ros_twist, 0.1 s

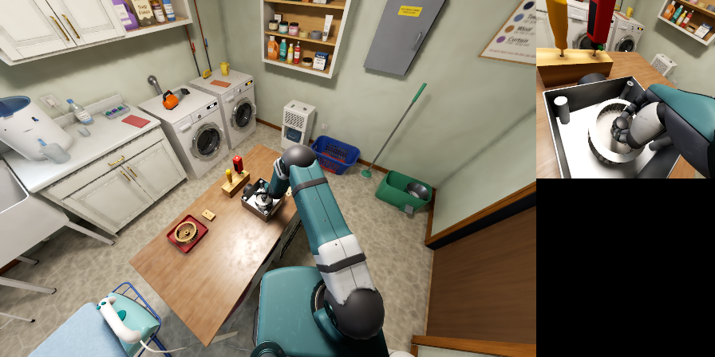R 591 238 76, -7 28 -96, 100 -2 -8, 11, tips 14 28 123, 16 65 125, 7 43 64. Base. Camera 16 178 955, 63 4 -78, 6 -100 0

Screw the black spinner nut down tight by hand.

twist: {linear: {x: -0.004, y: -0.009, z: -0.012}, angular: {x: 1.36, y: -0.39, z: -1.20}}
gripper: {position: 0.000}
thumb: {thumb_x: 0.000, thumb_y: 0.000, thumb_z: 0.000}
index: {index_x: 0.000, index_y: 0.000, index_z: 0.000}
middle: {middle_x: 0.000, middle_y: 0.000, middle_z: 0.000}
cmd_vel: {linear: {x: 0.000, y: 0.000}, angular: {z: 0.00}}
